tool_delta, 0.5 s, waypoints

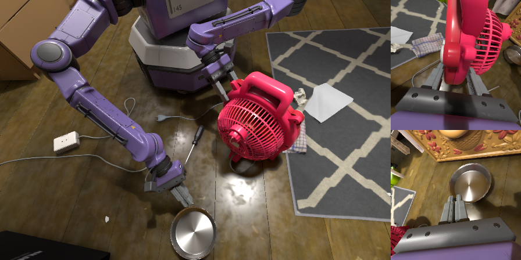R -88 605 104, 47 66 -58, -88 32 -35, 7. L 75 518 446, 48 67 -57, -76 0 -64, 55. Camera 720, -9 86 50, 99 10 0

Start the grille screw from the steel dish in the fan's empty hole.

R410438370569486546494 L500500500501501500461
